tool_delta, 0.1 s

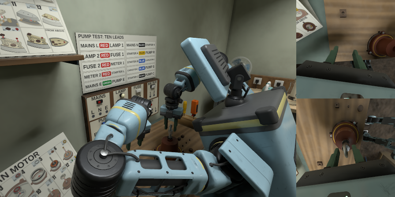R 126 442 782, 0 100 0, 90 0 -44, 39. L -58 432 611, -14 97 21, 84 0 54, 46. Base. Camera 651, 0 33 94, 100 -1 0

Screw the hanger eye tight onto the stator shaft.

R500500500500500500508 L500500500 B500500500
